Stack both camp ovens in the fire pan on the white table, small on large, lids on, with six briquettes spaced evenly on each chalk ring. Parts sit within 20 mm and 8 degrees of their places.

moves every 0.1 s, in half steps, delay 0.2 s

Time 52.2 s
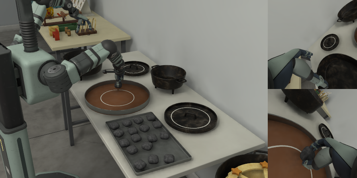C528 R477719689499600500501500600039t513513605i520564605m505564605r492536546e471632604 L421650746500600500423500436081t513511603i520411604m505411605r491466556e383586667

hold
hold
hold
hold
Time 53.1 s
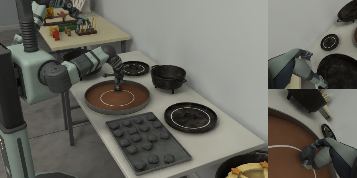C528 R477724690500600501500499600039t513513605i520564605m505564605r492536546e470637606 L421650746500600500423500436081t513511603i520411604m505411605r491466556e383586667

Rt500508499i499496499m500496499
R500498496t500501500i500499500m500499500
Rt500499500i500501500m500501500
hold
Rt500499500i500501500m500501500
R499494496i500501500m500501500
R503472490t500496500i500505500m500505500
R510448481500498500500t500493500i500508500m500508500r500499504
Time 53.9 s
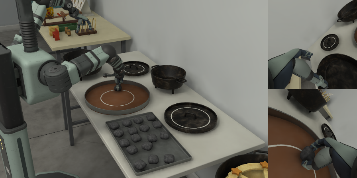C528 R477724690500600501500499600043t513511605i520566605m505566605r492536546e470637606 L421650746500600500423500436081t513511603i520411604m505411605r491466556e383586667

R525440455500496500500t499491500i500510500m500510500r500498506
R536448429500494500500t499491500i500509500m500510500r500498507
R549468412501494502500
R551486406501492502500r500500503
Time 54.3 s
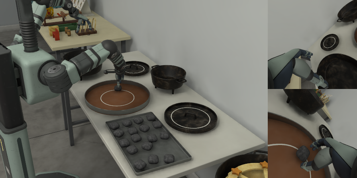C528 R479716686500600501498499600056t513505605i520573605m505573606r492535550e473628602 L421650746500600500423500436081t513511603i520411604m505411605r491466556e383585667

R552498404500492500500r500500502e545484430
R551500406500492500500e541490430
R550500404500492500500e534492430
R550498404500492500500e529492432
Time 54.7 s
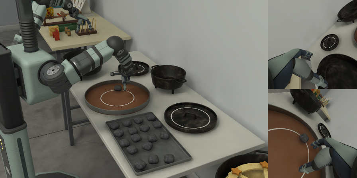C528 R490712667500600501493499600068t512499605i520579605m505579605r492534555e482620587 L422650746500600500423500436081t513511603i520411604m505411605r491466556e383585667

R552498404500492500500e525494434
R553500406498492501500e521498435
R551502406498492501500
R551500406500492500500
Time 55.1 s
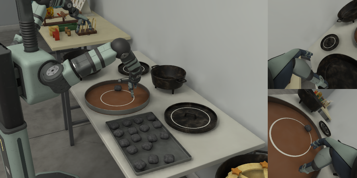C528 R501712648500600502487499599068t512499605i520579605m505580605r492534555e488618571 L421650746500600500423500436081t513511603i520411604m505411605r491466556e383585667

R551500406500492500500
R551498406500494500500
R551498406500494500500
R551500406500492500500
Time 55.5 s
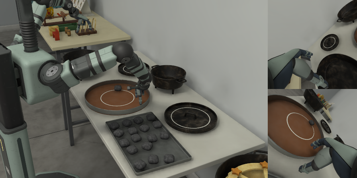C528 R512712628500600501482499598068t512499605i520579605m505580605r492534555e491617558 L422650746500600500423500436081t513511603i520411604m505411605r491466556e383585667

R551500406500492500500
R551500406500492500500
R550502409500492500500
R546506415500494500500
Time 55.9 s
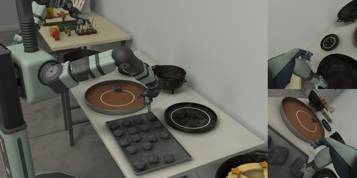C528 R523712608500600501477499597068t512499605i520579605m505580605r492534555e492619546 L422650746500600500423500436081t513511603i520411604m505411605r491466556e383586667

R537512431497496499500
R526516451499496498500
R513512473
R503504490
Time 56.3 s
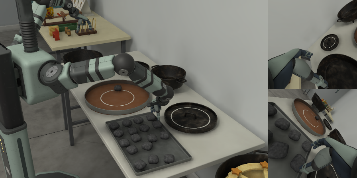C528 R533714591501600501472499596068t512499605i520579605m505580605r492534555e493623539 L422650745500600500423500436081t513511603i520411604m505411605r491466556e383586667

R497498499
hold
hold
hold
R496498501
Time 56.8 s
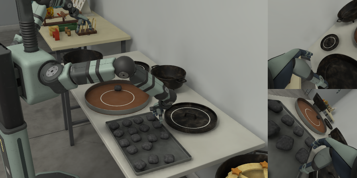C528 R535716587501600501471499596068t512499605i520579605m505580605r492534555e493625538 L422650745500600500423500436081t513511603i520411604m505411605r491466556e383586667

R495498504
hold
hold
hold
R496510500t500501500i500498500m500498500
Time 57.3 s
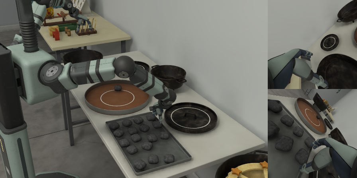C528 R534716588501600501471499596068t512499605i520579605m505580605r492534555e493625538 L422650745500600500423500436081t513511603i520411604m505411605r491466556e383586667

R496524500t500505500i500494500m500494500
R496534501t500508500i500491500m500491500
R496536501t500510500i500489500m500489500
R498530501t500510500i500489500m500489500
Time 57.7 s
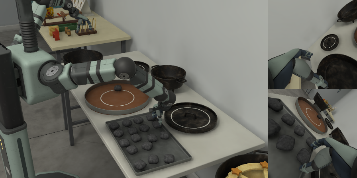C528 R534719588501600501471499596062t512501605i520575605m505576605r492534555e494626539 L422650745500600500423500436081t513511603i520411604m505411605r491466556e383586667

R497520499t500510500i500495500m500495500
R497508499t500499500i500499500
Rt500503499i499497499m500498499
Rt501511498i499493499m500493498r500500498
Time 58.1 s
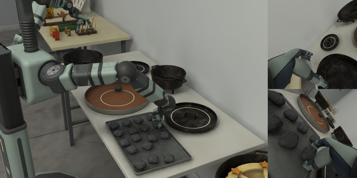C528 R534725588501600501471499596042t512511605i520565606m505566606r492534555e495631540 L422650745500600500423500436081t513511603i520411604m505411605r491466556e383586667

Rt502519497i499490499m500490498
Ri499491499r500500497
Rt502520497i499488498m500489498
Rt501521496r500500498
R497496499498500501500r500500498
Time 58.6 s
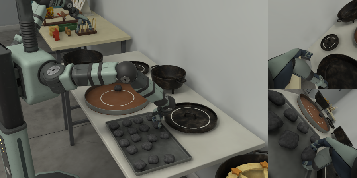C528 R534725588501600501471499596040t513511604i520564605m505564605r492534553e495631540 L422650745500600500423500436081t513511603i520411604m505411605r491466556e383586667

R494476502r500500498
R488454509500498500500
R471438529500492500500t501520496r500500498e489454500
R454436551500488500500t501519497i499490498m500490497r500501498
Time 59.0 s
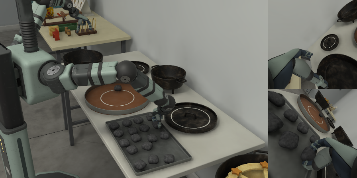C528 R534723588500600501471499596040t512511604i520563605m505564605r492534551e495630540 L422650745500600500423500436081t513511603i520411604m505411605r491466556e383586667

R437452568500484500500t501518497m500491497
R430476578500482500500i499491498r500501498
R425492582500480500500t501517498m499492498
R425498582500478500500r500501499
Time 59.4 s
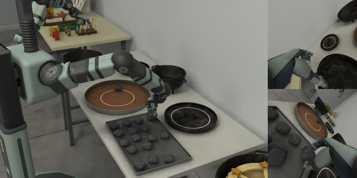C528 R525712598501600501464499593040t512511604i520563605m505564605r492534549e492619542 L422650745500600500423500436081t513511603i520411604m505411605r491466556e383586667

R425500582500478500500
R425500582500480500500t502520497i499491499m500491498
R425500582500480500500t502521496i499490498r500501500
R425498582502480499500
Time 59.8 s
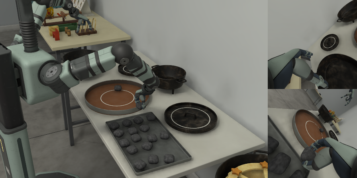C528 R510711615500600501450500586040t512511605i520563605m505563605r492535547e491616554 L422650746500600500423500436081t513511603i520411604m505411605r491466556e383586667

R425500582502480499500t501519496
R425500582500480500500t501518497i500491498
R427500581500480500500t501516498i500491499m500492498
R427500581501480502500i499492499e479520567
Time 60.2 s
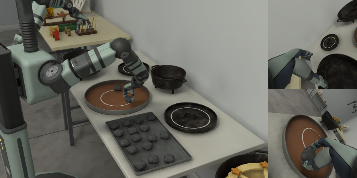C528 R494712633501600501438500578040t513511605i520563605m505564605r492536547e488615568 L422650746500600500423500436081t513511603i520411604m505411605r491466556e383586667

R425500582501480502500i499492499e477524565
R427500581502480499500e471526568
R427500581502480499500m500493498
R426502579500480500500
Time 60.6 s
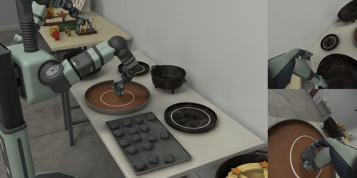C528 R479712651500600500427499568040t512511605i520563605m505563605r492536547e484618583 L421650746500600500423500436081t513511603i520411604m505411605r491466556e383585667

R428510578500480500500
R433522574502482499500
R448536558502486499500
R462546539502490499500
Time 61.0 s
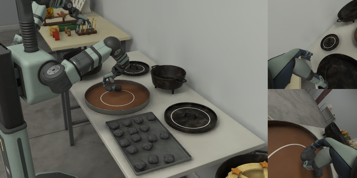C528 R464713668500600500418500557040t512511605i520563605m505563605r492536547e476625598 L421650746500600500423500436081t513511603i520411604m505411605r491466556e383586667

R480546519500494500500
R491538506
R499520498t501513498i499493499
R499506496502500499500t501512498m500494498
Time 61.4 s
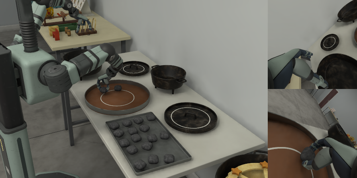C528 R455722678500600500413500550039t513511605i520563605m505563605r492536547e469637607 L421650746500600500423500436081t513511603i520411604m505411605r491466556e383586667

Ri499494499
Rt501514498
Rt501512499m500495499
R500502496t500504500i500498500m500499500
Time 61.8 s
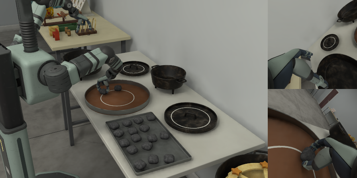C528 R455724678500600501413499550039t513511604i520562605m505563605r492536547e468639608 L421650746500600500423500436081t513511603i520411604m505411605r491466556e383586667

Rt500499500i500501500m500501500
R500500496
Ri500501500m500501500
Rt500499500i500501500m500501500
R502496495t500497500i500504500m500504500
R505472491500502500500t500493500i500510500m500509500r500499502
R510446483500504500500t500492500i500512500m500512500r500499504
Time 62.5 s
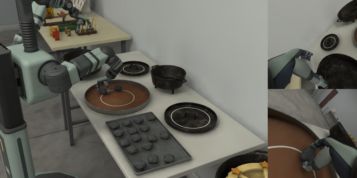C528 R455724678500600501413499550044t513508604i520564605m505565605r492536547e468639608 L421650746500600500423500436081t513511603i520411604m505411605r491466556e383586667

R527438459500512500500t500491500i500512500m500512500r500499504
R547448434500518500500t500495500r500499505
R560468420501522502500t500498500r500499504
R565488414501524502500r500499504e550464426
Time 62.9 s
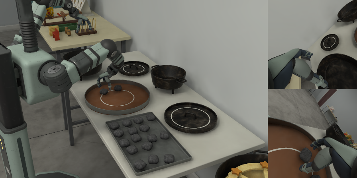C528 R459715673500600501416500555066t512499605i520578606m505577605r492535551e471629603 L421650746500600500423500436081t513511603i520411604m505411605r491466556e383586667

R566500411500524500500t500501500
R564500412500524500500
R564500412500524500500
R564502412500524500500
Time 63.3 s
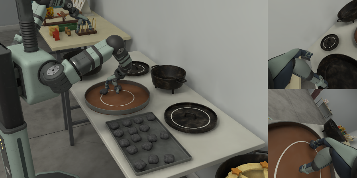C528 R473713655500600501427499568068t512499604i520580606m505580605r492534555e481619588 L422650746500600500423500436081t513511603i520411604m505411605r491466556e383585667

R566502413500524500500
R566502413500526500500
R566502411498526501500
R564502412498524501500e517500424
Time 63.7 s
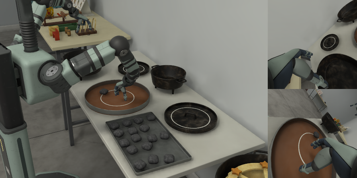C528 R486713637500600502440499580068t512499604i520580606m505580605r492534556e487615573 L421650746500600500423500436081t513511603i520411604m505411605r491466556e383585667

R565500414499524498500
R565502414499524498500
R563502415500524500500
R563502415500524500500
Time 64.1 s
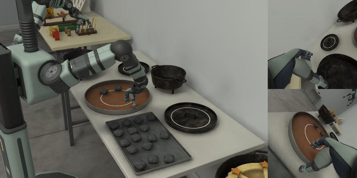C528 R500713619501600501456499590068t512499604i520580606m505580605r492534556e490614556 L422650746500600500423500436081t513511603i520411604m505411605r491466556e383586667

R565502414500524500500
R565502416500524500500
R565502414497524499500
R565500414497526499500
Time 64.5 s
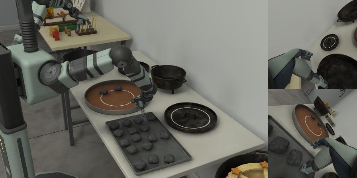C528 R514714600500600501472499596068t512499604i520580606m505580605r492534556e490615542 L422650746500600500423500436081t513511603i520411604m505411605r491466556e383586667

R565500416500526500500e494518447
R563502415500524500500e497526449
R562502417499524498500
R559500422499522498500
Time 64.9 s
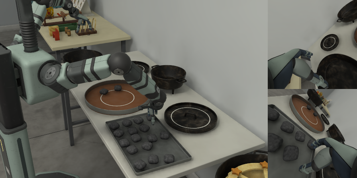C528 R528715582501600501491499600068t512499604i520580606m505580605r492534556e489618530 L422650746500600500423500436081t513511603i520411604m505411605r491466556e383586667

R549500435500520500500
R537500448500516500500
R520500470
hold
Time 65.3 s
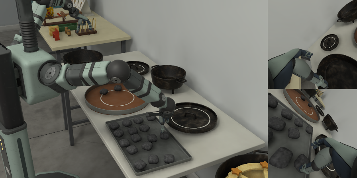C528 R540715567501600501506499600068t512499604i520580606m505580605r492534556e488623523 L422650745500600500423500436081t513511603i520411604m505411605r491466556e383585667

hold
hold
hold
R496510501t500502500i500499500m500498500
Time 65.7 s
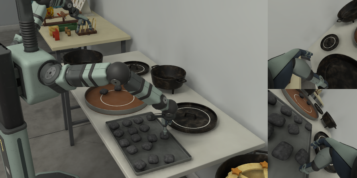C528 R542715564501600501508499600068t512499604i520580606m505580605r492534556e488624521 L422650745500600500423500436081t513511603i520411604m505411605r491466556e383585667

R496524501t500505500i500496500m500494500
R498534501t500508500i500492500m500491500
R498536501t500510500i500490500m500489500
R496530501t500511500i500489500m500489500
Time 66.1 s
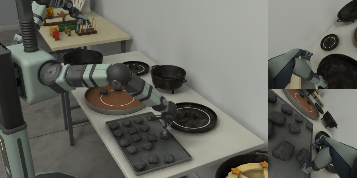C528 R542719565501600501508499600062t513502605i520577606m505576605r492534556e489626522 L422650745500600500423500436081t513511603i520411604m505411605r491466556e383585667

R497520499t500509500i500494500m500495500
R497508499t500504500i500496500m500495500
Rt500501500m500499500
Rt501509499i499495499m500495499r500500498
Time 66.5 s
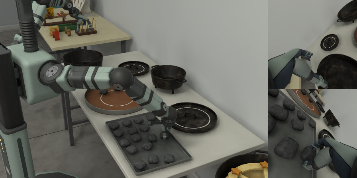C528 R542725565501600501508499600042t513512605i520567606m505566605r492534556e491630523 L422650745500600500423500436081t513511603i520411604m505411605r491466556e383585667

Rt501517497i499491499m500492498
Rt501520496m500491498r500500497
Rt501521496i499489498m500489498
Rr500500498
R496498500r500500498
R495478504r500500498
R493454514500502500500
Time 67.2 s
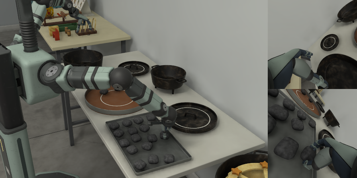C528 R542725565501600501508499600039t512513604i520565605m506564605r492534552e491631523 L422650745500600500423500436081t513511603i520411604m505411605r491466556e383585667

R483438539500510500500t502520496r500500498
R470438566498516501500
R461456587498520501500e490454519
R460478598500524500500t502519497i499491499r500501498e499472529
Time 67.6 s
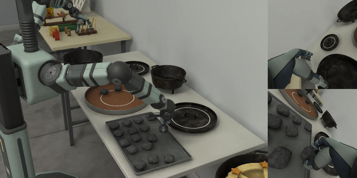C528 R540716570501600501513499599039t512513604i520564605m506564605r492534550e489624523 L422650745500600500423500436081t513511603i520411604m505411605r491466556e383585667

R459492603500526500500e506482541
R460496604500526500500
R457498603500526500500t501518497m499491498r500501499
R457500603500526500500t501517497i499492499m499492498
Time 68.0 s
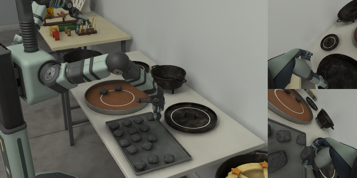C528 R532711591500600500530500595039t513513605i520564605m506564605r492535548e488616528 L422650745500600500423500436081t513511603i520411604m505411605r491466556e383586667

R459500603499524498500t500516497
R460500604499524498500t500515497i500493499
R458498605502526499500
R459498603502526499500
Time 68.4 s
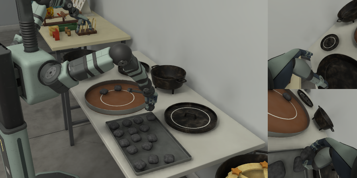C528 R524712613501600499547500588039t513513605i520565606m505564605r492536547e490614544 L422650746500600500423500436081t513511603i520411604m505411605r491466556e383586667

R459498603500526500500t501517497i499492499
R459498603500526500500e479512603
R460498604502526499500
R461500602502526499500
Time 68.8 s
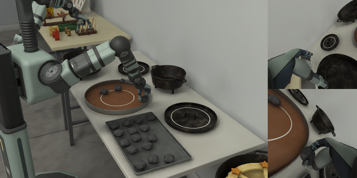C528 R515712635500600500562500578039t513512604i520565606m505564605r492536547e488613565 L422650746500600500423500436081t513511603i520411604m505411605r491466556e383586667

R461500602500526500500
R461502602500526500500
R460508600502526499500
R462520593502524499500
